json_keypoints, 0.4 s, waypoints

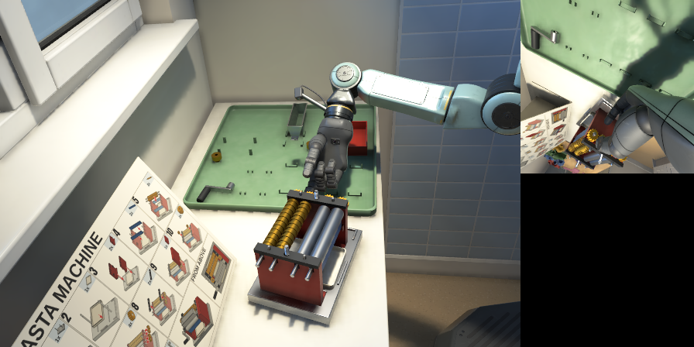R 420 436 113, -53 85 0, 0 0 -100, 16, tips 20 32 149, 20 81 150, 8 53 89, -13 49 80. Base. Camera -211 913 720, 70 -40 -59, -56 -82 -11
{"arm": {"points": [483.6, 334.0, 112.7, 419.9, 435.6, 131.3, 419.7, 435.8, 95.4], "thumb": [19.7, 31.7, 149.0], "index": [20.2, 80.8, 150.1], "middle": [8.2, 52.6, 89.5], "ring": [-13.3, 48.6, 79.7]}, "base": [0.0, 0.0, 0.000]}

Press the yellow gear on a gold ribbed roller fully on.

{"arm": {"points": [482.2, 340.4, 113.3, 419.9, 442.9, 131.0, 419.9, 442.9, 95.7], "thumb": [19.8, 30.8, 149.1], "index": [19.8, 81.1, 149.9], "middle": [8.3, 51.9, 88.7], "ring": [-13.3, 48.4, 78.8]}, "base": [-1.1, 0.0, 0.000]}
